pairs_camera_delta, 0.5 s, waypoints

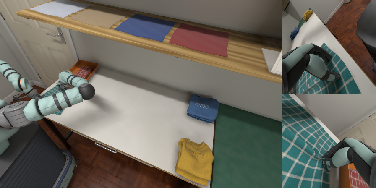R -599 -30 1111, -6 66 75, -87 -40 29, 0, tips 12 32 105, 18 41 105, 4 40 105. L -657 98 991, -5 67 74, -95 -26 17, 46, tips 12 -10 105, 18 -69 106, 3 -68 105. Base. Camera 1641, 5 -67 -74

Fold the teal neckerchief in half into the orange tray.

R: position x=-1 y=+1 z=+3 rotation rx=+0.1 ry=+0.5 rz=-0.5 grip=+1 thumb thumb_x=+7 thumb_y=+41 thumb_z=-26 index index_x=-4 index_y=-27 index_z=-17 middle middle_x=+1 middle_y=-15 middle_z=-9 | L: position x=+0 y=+2 z=+2 rotation rx=+0.1 ry=-0.2 rz=+0.2 grip=-11 thumb thumb_x=+0 thumb_y=-5 thumb_z=+0 index index_x=+0 index_y=+5 index_z=+0 middle middle_x=+0 middle_y=+5 middle_z=+0 | base forward=+0 left=+0 turn_left=+0.0
